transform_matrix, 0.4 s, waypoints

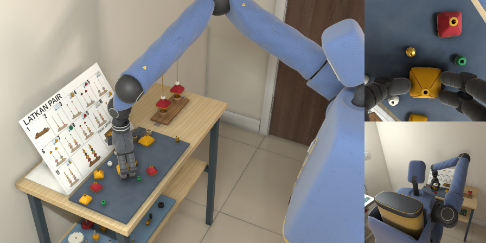R 748 144 788, 0 1 -100, -72 70 0, 42, tips 0 -33 159, 15 31 160, -15 31 160. Base. Camera -3 1176 1945, 36 -71 -60, -89 -46 1
matrix: -0.697 -0.717 0.004 0.748 -0.717 0.697 0.006 0.144 -0.007 0.001 -1.000 0.788; gripper: 0.042; thumb: 0.000 -0.033 0.159; index: 0.015 0.031 0.160; middle: -0.015 0.031 0.160
base: 0.000 0.000 0.000

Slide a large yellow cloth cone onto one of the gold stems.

matrix: -0.816 -0.578 -0.003 0.763 -0.578 0.816 0.007 0.041 -0.002 0.007 -1.000 0.884; gripper: 0.027; thumb: 0.000 -0.029 0.157; index: 0.015 0.027 0.159; middle: -0.015 0.027 0.159
